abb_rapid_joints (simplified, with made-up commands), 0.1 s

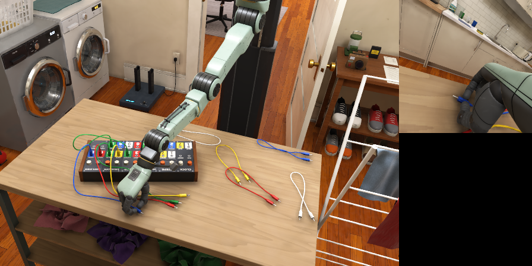R joints 14 59 27 -3 -41 11, 919 -187 2, 15 3 -99, 92 -38 13, 2, tips 21 38 129, 25 63 132, 8 54 76, -14 51 67. Torso joints 599. Base. Camera 1662 220 993, -77 -20 -60, -30 95 6
MoveAbsJ [13.7,58.8,26.7,-2.9,-40.8,11.3], v10, fine, tool0;
g_MoveTo 1.8;
Set_thumb [21.2,37.6,128.7];
Set_index [24.9,63.2,132.2];
Set_middle [8.3,53.8,76.2];
Set_ring [-13.5,50.8,67.5];
Set_torso [598.7];
Set_base [0.0,0.0,0.0];

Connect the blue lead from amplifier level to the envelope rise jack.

MoveAbsJ [13.7,59.5,24.4,-3.0,-39.3,11.5], v100, fine, tool0;
g_MoveTo 4.2;
Set_thumb [21.2,36.0,128.9];
Set_index [23.9,65.2,132.1];
Set_middle [8.2,53.4,76.4];
Set_ring [-13.5,50.9,67.4];
